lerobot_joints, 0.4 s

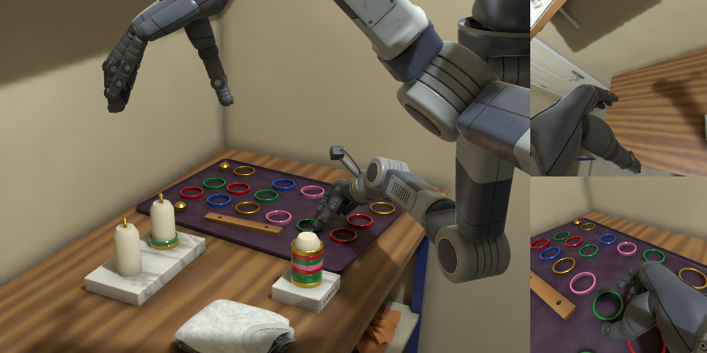R joints 85 8 -11 79 19 -39 30, 281 -660 43, 61 -10 -79, -16 -99 0, 44, tips 15 6 125, 14 87 125, 6 44 74, -10 40 66, -22 39 59. L joints -65 95 44 75 -77 -98 -5, 513 -39 508, 0 0 -100, -100 0 0, 96, tips 15 12 123, 21 -106 124, 4 -106 125, -13 -107 122, -28 -104 102. Torso joints 709. Base. Camera 418 681 721, -1 -92 -40, -100 1 -1
{"right_j1.pos": 85.1, "right_j2.pos": 8.4, "right_j3.pos": -11.0, "right_j4.pos": 79.5, "right_j5.pos": 19.4, "right_j6.pos": -39.0, "right_j7.pos": 29.7, "right_grip.pos": 46, "right_thumb_x.pos": 14.9, "right_thumb_y.pos": 6.2, "right_thumb_z.pos": 124.6, "right_index_x.pos": 14.5, "right_index_y.pos": 86.6, "right_index_z.pos": 125.3, "right_middle_x.pos": 5.9, "right_middle_y.pos": 43.8, "right_middle_z.pos": 73.9, "right_ring_x.pos": -9.7, "right_ring_y.pos": 40.5, "right_ring_z.pos": 65.6, "right_little_x.pos": -21.6, "right_little_y.pos": 38.6, "right_little_z.pos": 59.3, "left_j1.pos": -65.4, "left_j2.pos": 94.9, "left_j3.pos": 44.4, "left_j4.pos": 74.6, "left_j5.pos": -76.7, "left_j6.pos": -98.3, "left_j7.pos": -5.4, "left_grip.pos": 100, "left_thumb_x.pos": 15.1, "left_thumb_y.pos": 12.0, "left_thumb_z.pos": 123.1, "left_index_x.pos": 21.1, "left_index_y.pos": -105.7, "left_index_z.pos": 124.2, "left_middle_x.pos": 4.0, "left_middle_y.pos": -106.2, "left_middle_z.pos": 125.3, "left_ring_x.pos": -12.5, "left_ring_y.pos": -106.9, "left_ring_z.pos": 121.5, "left_little_x.pos": -28.1, "left_little_y.pos": -104.4, "left_little_z.pos": 102.2, "t1.pos": 709.3, "forward.pos": 0.0, "left.pos": 0.0, "turn_left.pos": 0.0}

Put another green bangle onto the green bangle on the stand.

{"right_j1.pos": 82.8, "right_j2.pos": 10.1, "right_j3.pos": -11.6, "right_j4.pos": 72.8, "right_j5.pos": 18.6, "right_j6.pos": -33.2, "right_j7.pos": 31.5, "right_grip.pos": 46, "right_thumb_x.pos": 14.9, "right_thumb_y.pos": 6.3, "right_thumb_z.pos": 124.6, "right_index_x.pos": 14.5, "right_index_y.pos": 86.8, "right_index_z.pos": 125.3, "right_middle_x.pos": 6.0, "right_middle_y.pos": 43.8, "right_middle_z.pos": 74.0, "right_ring_x.pos": -9.7, "right_ring_y.pos": 40.5, "right_ring_z.pos": 65.0, "right_little_x.pos": -21.4, "right_little_y.pos": 38.6, "right_little_z.pos": 59.4, "left_j1.pos": -65.4, "left_j2.pos": 94.9, "left_j3.pos": 44.4, "left_j4.pos": 74.7, "left_j5.pos": -76.7, "left_j6.pos": -98.4, "left_j7.pos": -5.5, "left_grip.pos": 100, "left_thumb_x.pos": 15.1, "left_thumb_y.pos": 12.0, "left_thumb_z.pos": 123.1, "left_index_x.pos": 21.1, "left_index_y.pos": -105.7, "left_index_z.pos": 124.2, "left_middle_x.pos": 4.0, "left_middle_y.pos": -106.2, "left_middle_z.pos": 125.3, "left_ring_x.pos": -12.5, "left_ring_y.pos": -106.9, "left_ring_z.pos": 121.5, "left_little_x.pos": -28.1, "left_little_y.pos": -104.4, "left_little_z.pos": 102.2, "t1.pos": 709.3, "forward.pos": 0.0, "left.pos": 0.0, "turn_left.pos": 0.0}
